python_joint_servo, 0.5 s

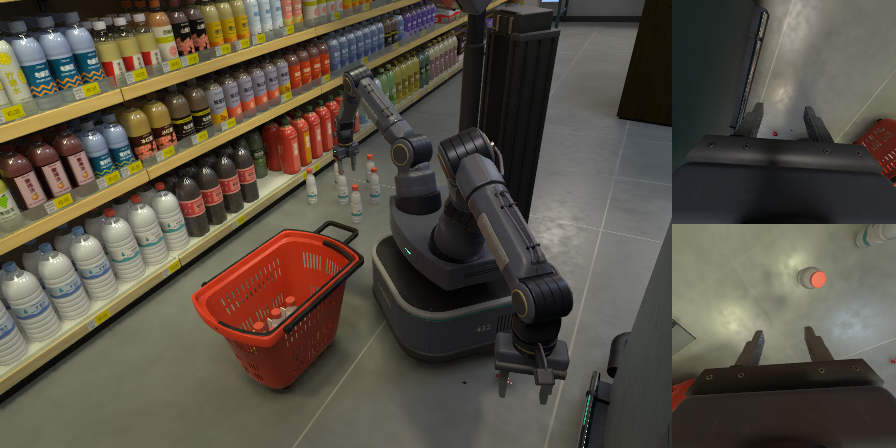R joints 61 37 -25 82 15 45 -17, 168 -680 328, 0 0 -100, -94 -34 0, 58. L joints 36 29 -54 75 22 67 -27, 207 682 481, -1 0 -100, 86 -50 -1, 58. Torso joints 32. Base. Camera 617 1138 1198, -17 -84 -52, -97 25 -8
right.servo_j([1.066, 0.651, -0.428, 1.423, 0.264, 0.782, -0.304])
right.gripper.move(0.058)
left.servo_j([0.628, 0.512, -0.943, 1.305, 0.386, 1.170, -0.475])
left.gripper.move(0.058)
torso.move(0.032)
base.move(0.000, 0.000, 0.000)

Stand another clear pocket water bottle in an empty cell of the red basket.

right.servo_j([1.278, 0.881, -0.412, 1.020, 0.356, 0.951, -0.266])
left.servo_j([0.628, 0.512, -0.943, 1.306, 0.386, 1.169, -0.475])
base.move(0.000, 0.000, 0.001)
